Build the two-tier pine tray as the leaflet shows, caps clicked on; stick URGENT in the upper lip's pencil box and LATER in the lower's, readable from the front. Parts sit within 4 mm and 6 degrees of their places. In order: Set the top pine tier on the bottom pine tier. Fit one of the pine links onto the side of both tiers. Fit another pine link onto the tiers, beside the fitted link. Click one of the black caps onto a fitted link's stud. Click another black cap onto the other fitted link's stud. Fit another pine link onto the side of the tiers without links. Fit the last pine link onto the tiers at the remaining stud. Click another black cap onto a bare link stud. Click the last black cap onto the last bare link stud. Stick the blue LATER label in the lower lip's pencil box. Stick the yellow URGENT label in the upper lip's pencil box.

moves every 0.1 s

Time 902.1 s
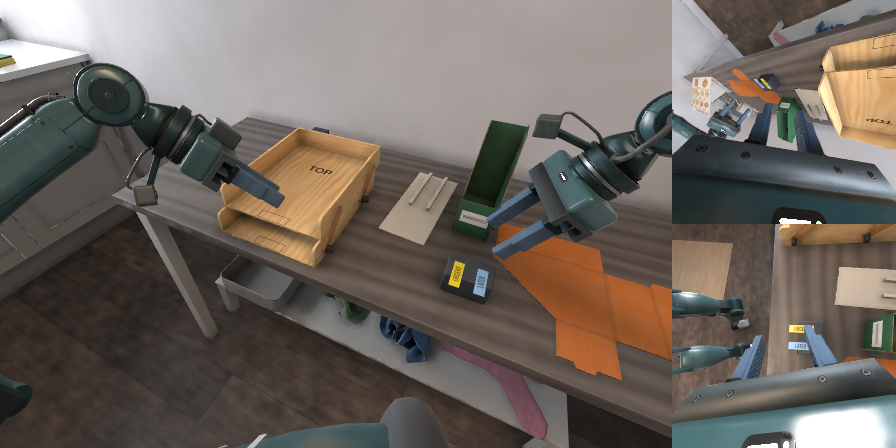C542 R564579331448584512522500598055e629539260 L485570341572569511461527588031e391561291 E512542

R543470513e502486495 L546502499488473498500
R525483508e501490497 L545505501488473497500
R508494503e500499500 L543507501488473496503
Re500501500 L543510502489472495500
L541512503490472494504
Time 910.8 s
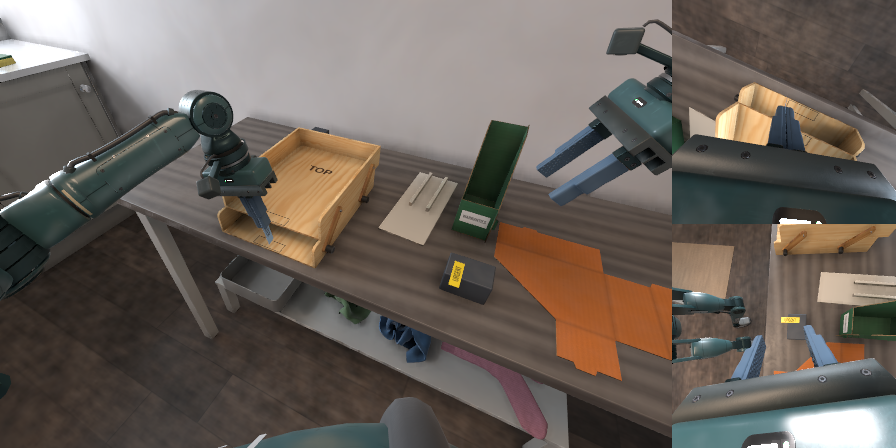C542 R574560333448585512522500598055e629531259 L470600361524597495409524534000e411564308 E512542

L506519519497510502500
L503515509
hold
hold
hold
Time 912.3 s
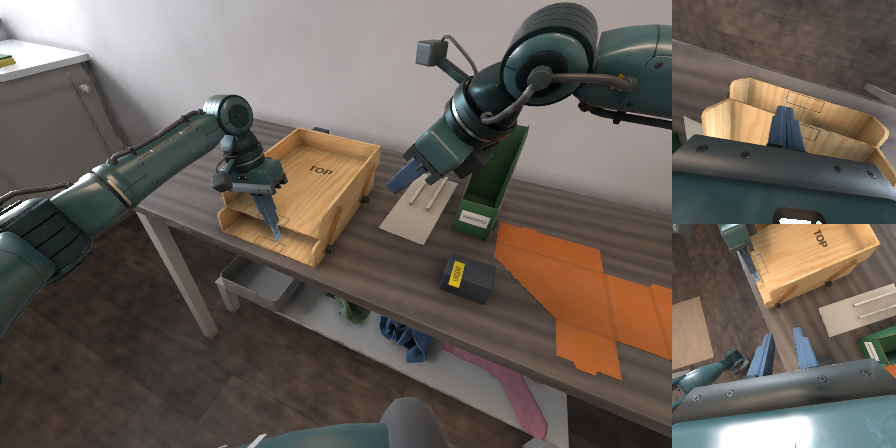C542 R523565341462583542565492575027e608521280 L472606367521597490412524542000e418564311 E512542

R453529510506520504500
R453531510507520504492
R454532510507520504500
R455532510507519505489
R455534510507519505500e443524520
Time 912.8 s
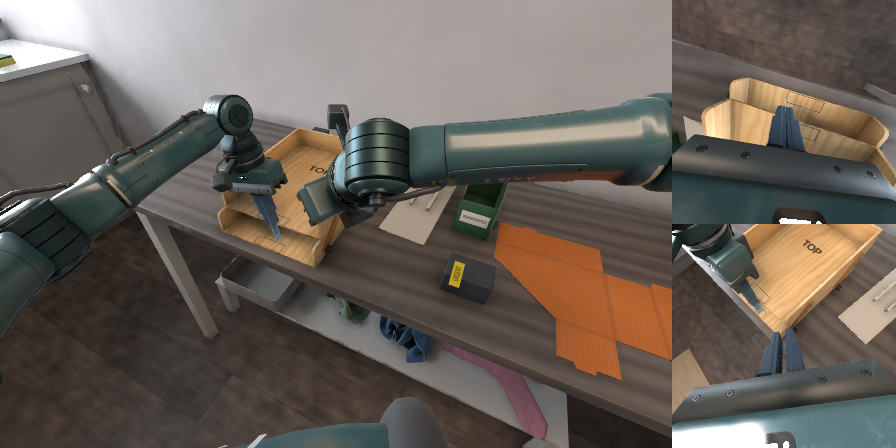C542 R498582346476574562589491545002e582526295 L472606367521597490412524542000e418564311 E512542

R456535510508518505500e440529515
R458538509508516506500e441534509
R463543508508515506500
R485545506507513505500
R506544505506511505500
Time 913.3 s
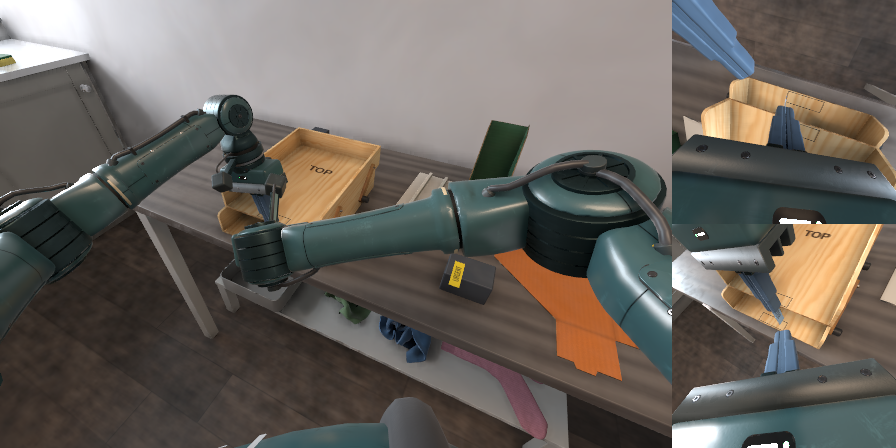C542 R478603350489563577598497517000e555544298 L472606366521597490412524542000e418564311 E512542

R514537512505508504500
R510528516503505502500
R505515511501503501500
R502505504
hold
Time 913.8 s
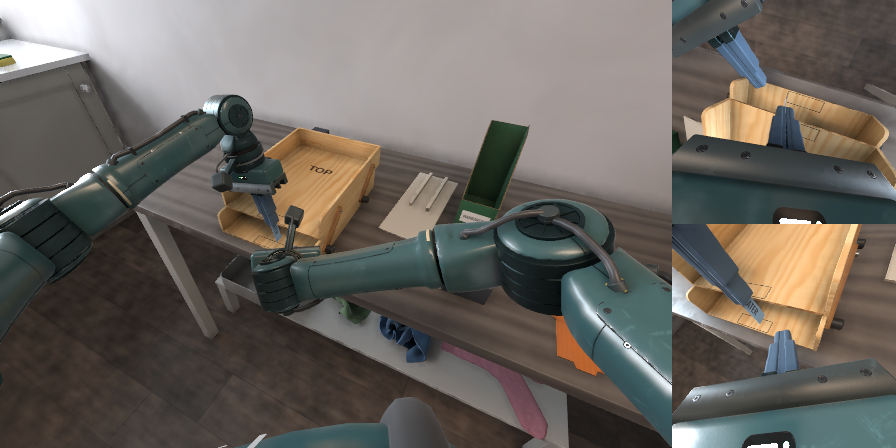C542 R482616356494559581600500508000e553554297 L472606366521597490412524542000e418564311 E512542

hold
L500507501
L499514503
L498517503
L497514503
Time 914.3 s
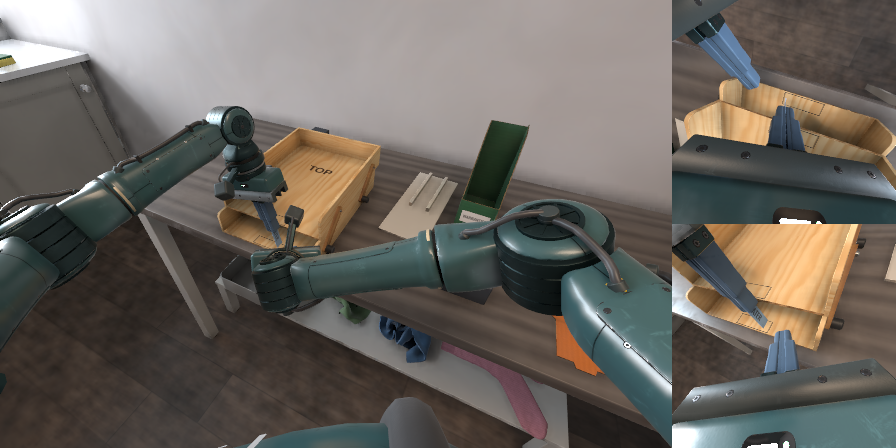C542 R482616356494559580600500508000e553554297 L471611367521597489412524542000e418566311 E512542

L495511504
L493510504
L492509503
L492508503
L493507504
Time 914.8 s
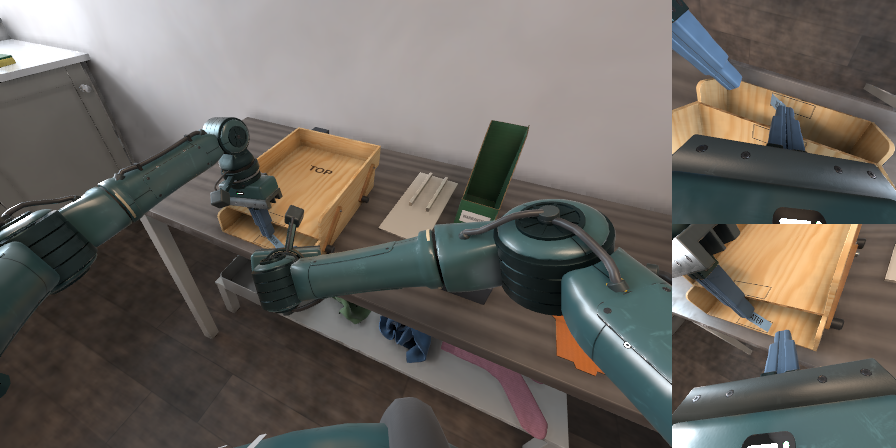C542 R482616356494559580600500508000e553554297 L468616369521597489412524542000e418568310 E512542

L493508504
L494509503
L495509503
L496508502
L497507501
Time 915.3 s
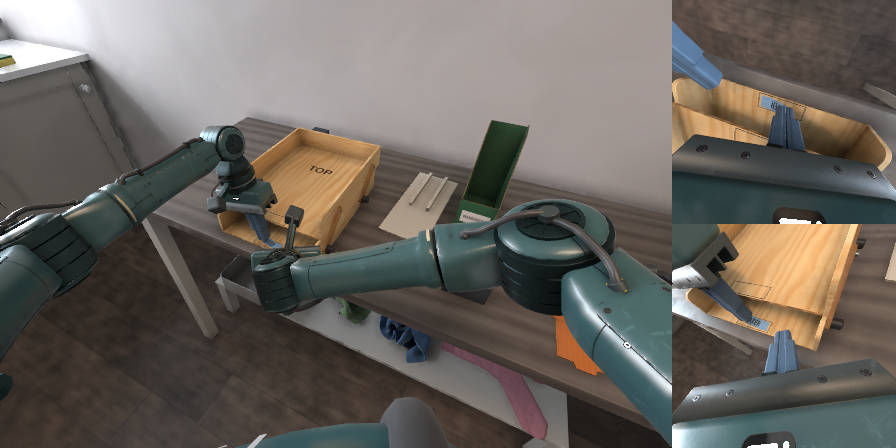C542 R482616356494559580600500508000e553554297 L464621371521597490413524542000e418569310 E512542

L498505501
hold
hold
hold
hold
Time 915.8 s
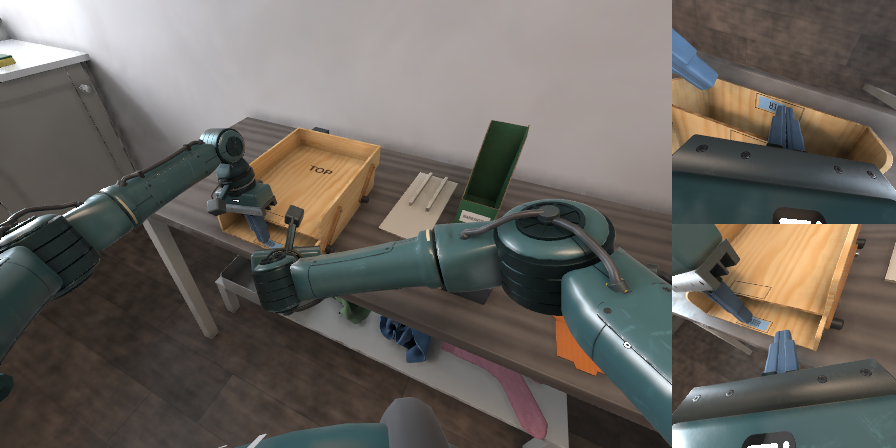C542 R482616356494559580600500508000e553554297 L464622371521597490412524542000e419569310 E512542

L500499500
hold
L500499500
hold
hold
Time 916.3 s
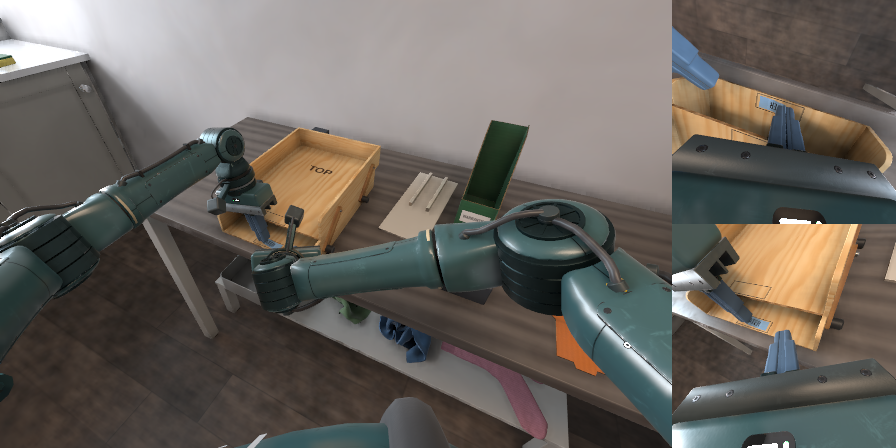C542 R482616356494559580600500508000e553554297 L464622371521597490412524542000e419569310 E512542

hold
R493503508
R486505516501501500500
R484506519
R485506518
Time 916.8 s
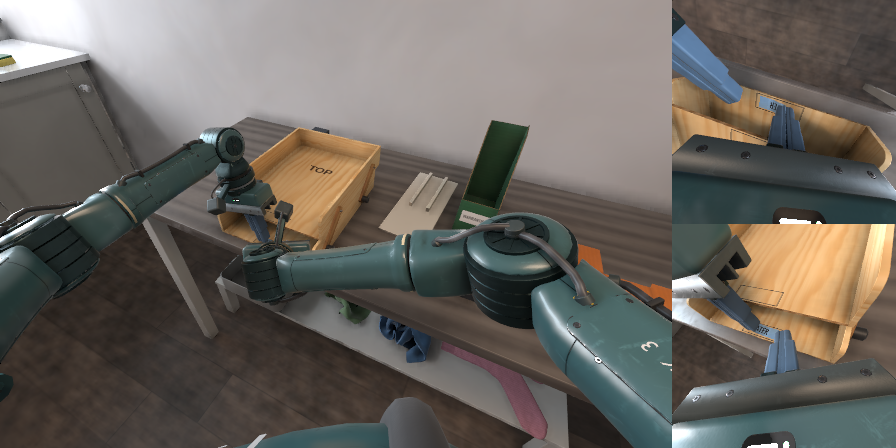C542 R477618363494559581600500507000e546557296 L464622371521597490412524542000e419569310 E512542

R486506515
R488505512e484523491
R492505509e493532488
R498507505500501500500e497529488 L500500500
R500505502e499516493
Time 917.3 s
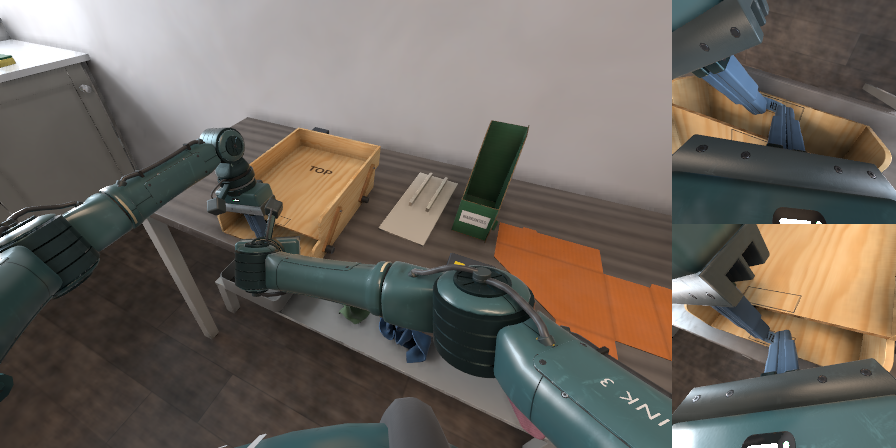C542 R472621368495559581600500506000e539568290 L464622371521597490412524542000e419569310 E512542

R501503501
hold
R500500500
hold
hold
L500500500500500500513
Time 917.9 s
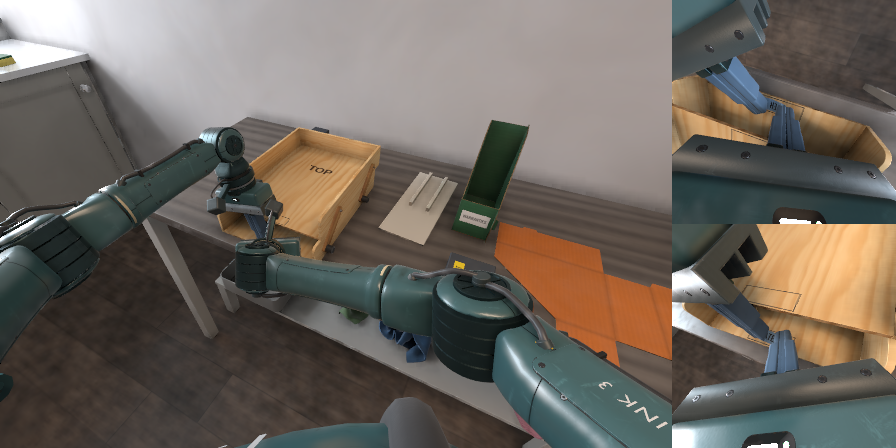C542 R472621368495558581600500506000e539570290 L464622371521597490412524542000e419569310 E512542

hold
hold
hold
L499500500
L496501502502500503500
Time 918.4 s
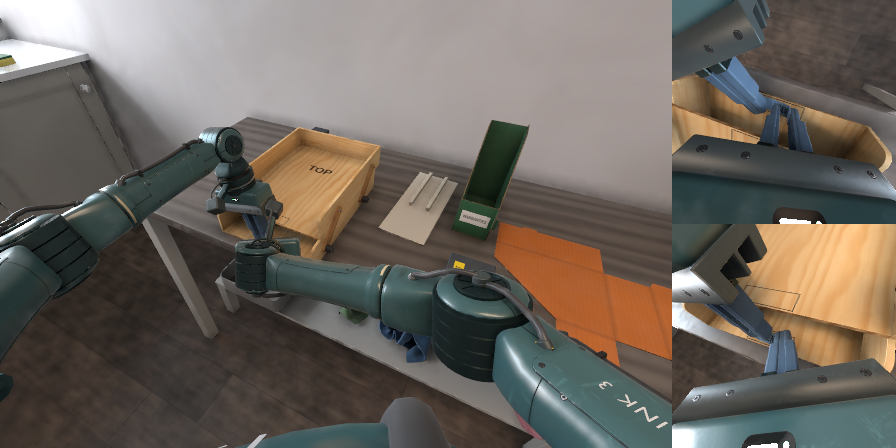C542 R472621368495558581600500506000e539570290 L464621371521597490412524542013e418569310 E512542

L493501503503500506500
L492501504503500506500
R500499500 L492501504503500506500e498494501
R500496500 L495501502
R502490498e506491506
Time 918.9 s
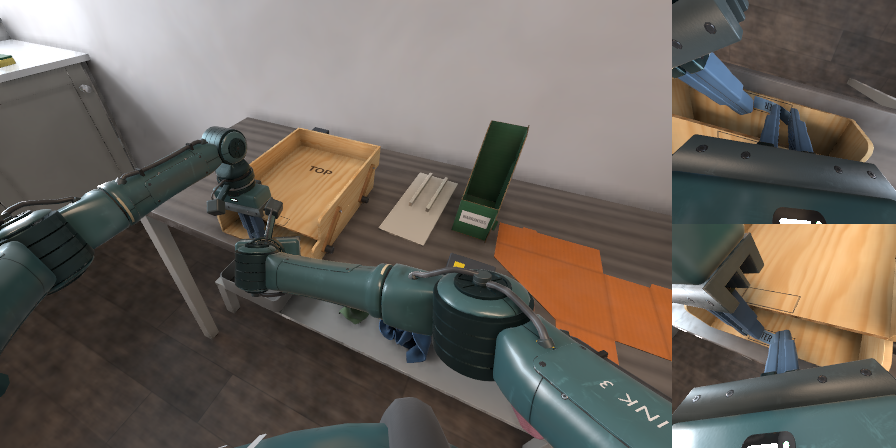C542 R472620368495558581600500506000e539569290 L460622373512599495411513543013e418567310 E512542

R509483489e520480513
R517478477e533474516
R523478470e538479513
R524482469e536487508
R515489480
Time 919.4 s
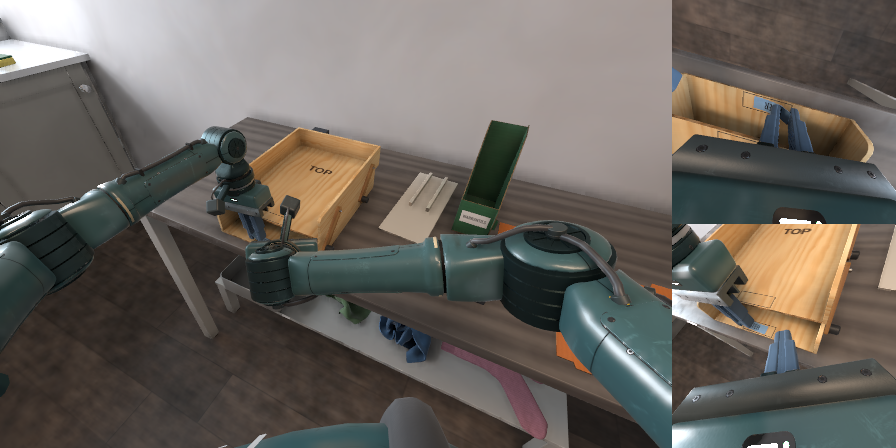C542 R482610356495558581600500506000e555559296 L460622373512599494411513543013e417567310 E512542

hold
hold
hold
R497505505 L502500499
R493509510 L505500498
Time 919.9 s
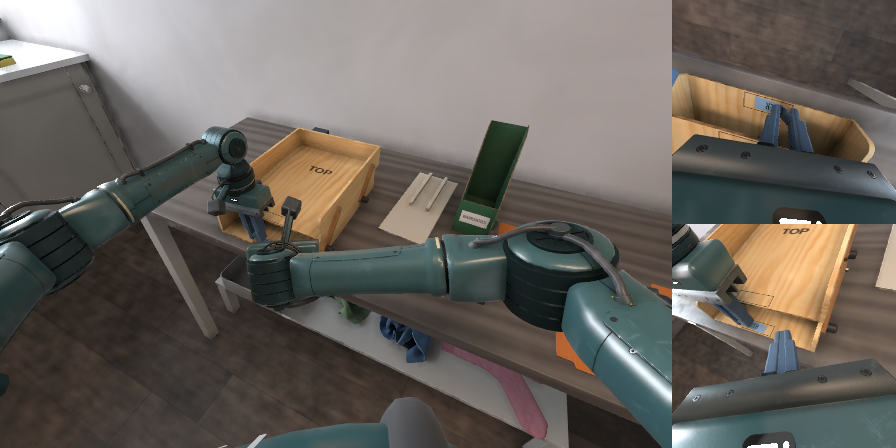C542 R482611356495558581600500506000e556559296 L461622373512599495411513543013e417567310 E512542

R491510511 L506501498
R492509510 L505500498
R496506506 L503500498
hold
R500500500 L500500500
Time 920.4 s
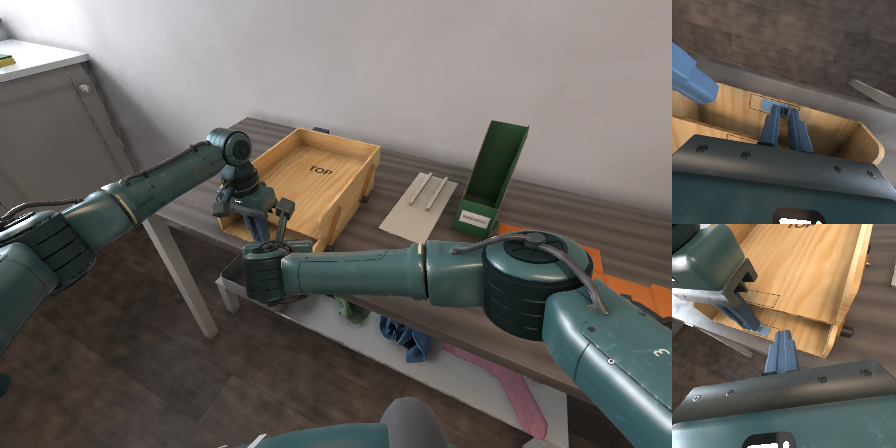C542 R479614359495558581600500506000e551561295 L463622372512599494411513543013e418568310 E512542

hold
R500501501
R503507505 L499500501
R506514509 L498501502
R506516509 L497502502
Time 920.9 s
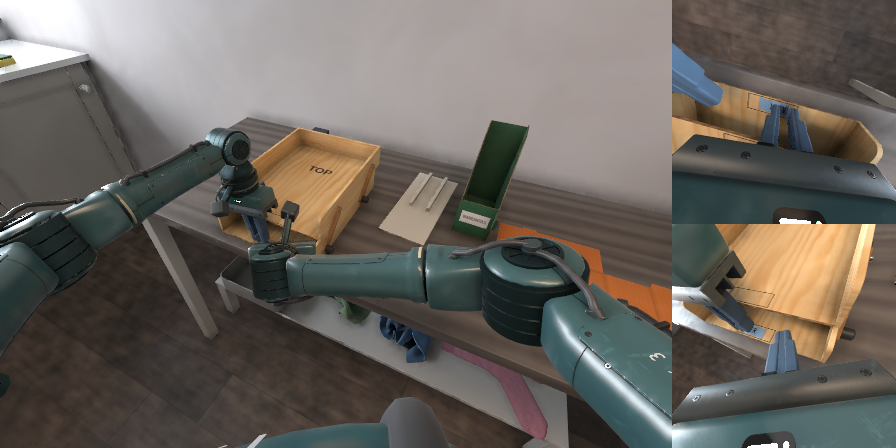C542 R481618362495559581600500506000e551563295 L462623372512599494411513543013e418568310 E512542

R504514507 L497502501
R502510504
R501508501
R500504500
hold
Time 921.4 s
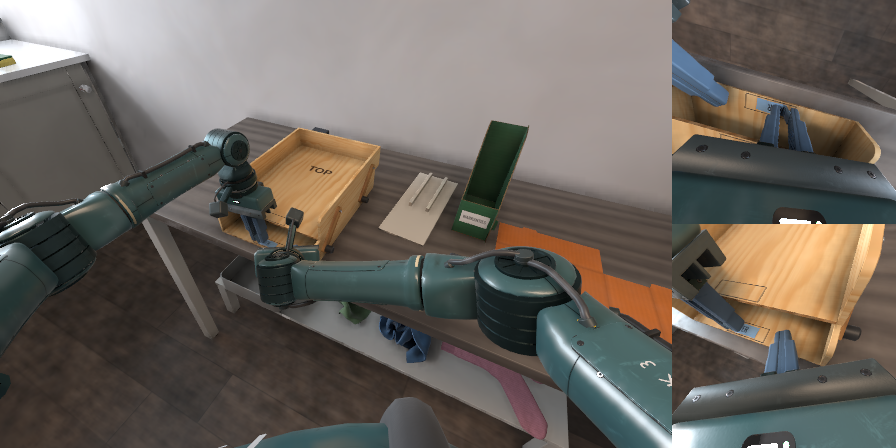C542 R481622363495558581600500506000e550566294 L461623372512599495411513543013e418568310 E512542

L500500501500500500496
hold
L500500500500500500497
hold
L500500500500500500497
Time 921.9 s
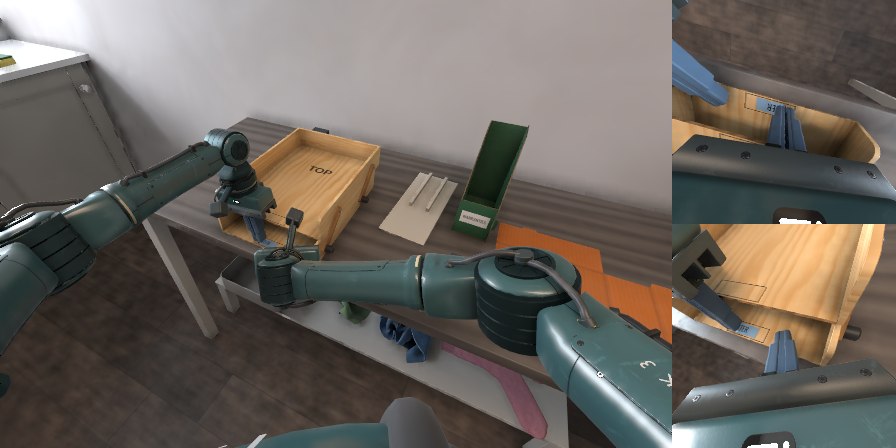C542 R481622363495558581600500506000e551566294 L461623372512599495411513543000e418568310 E512542

hold
hold
R500502500 L501496500
L502493499
L503492499
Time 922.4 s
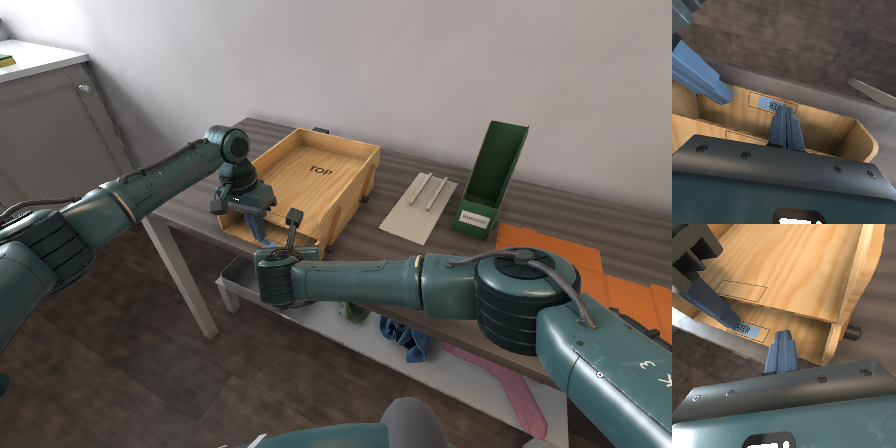C542 R481622363495558581600500506000e550566294 L462621372512599495411513543000e418567310 E512542

L504493498
L505494498
L505496498
L504496498
L503496498
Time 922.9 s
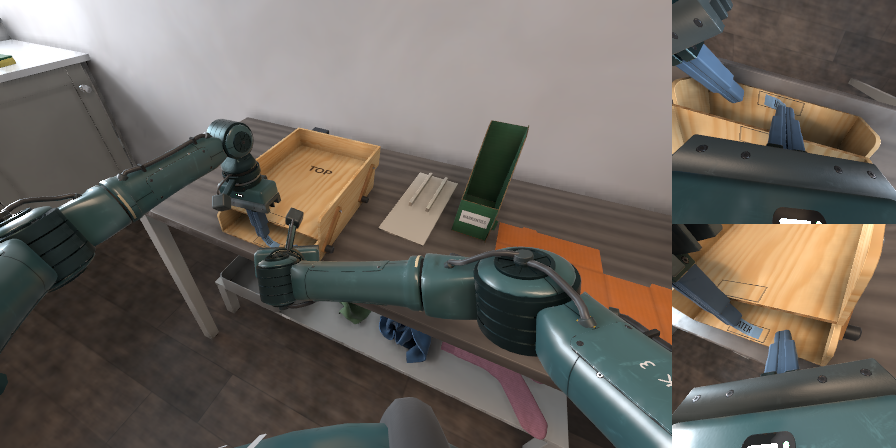C542 R481622363495558581600500506000e550566294 L464618371512599495411513543000e418567311 E512542

L502497499
L502497499
hold
hold
hold
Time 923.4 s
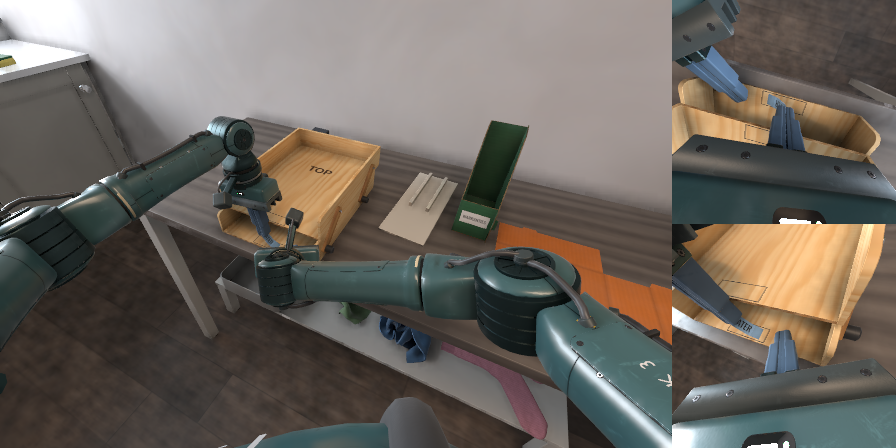C542 R481622363495558581600500506000e550566294 L465617371512599495411513543000e418566311 E512542

hold
hold
L499501501
hold
hold
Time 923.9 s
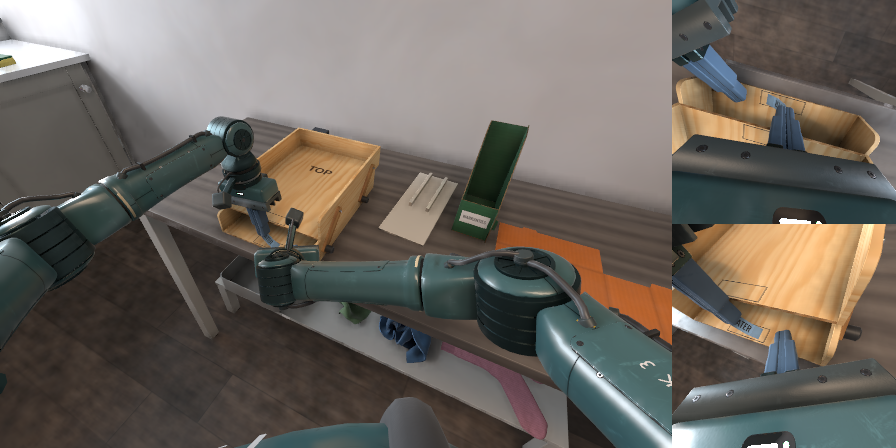C542 R481622363495558581600500506000e550566294 L465617371512599495411513543000e418566311 E512542

hold
R501499500 L502502499497500495500
R500494500 L502504498495500491500
R494490498 L499508500497500493500
R489489495500499500500 L496509502
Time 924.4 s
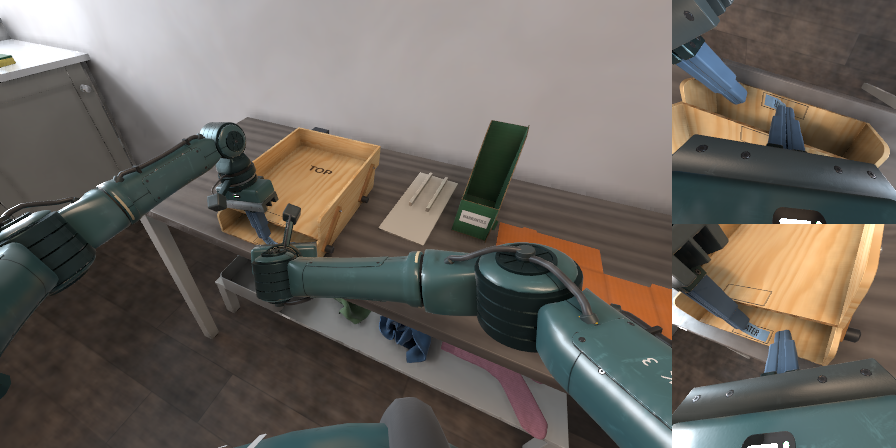C542 R481620363495558581600500506000e550564294 L465619370520597490412523542000e418568310 E512542

R489491495498494500500 L496509502
R490494498495489499500 L497508502
R491496500494487498500 L498505501
R492497500494487499500
R495498500497491500500
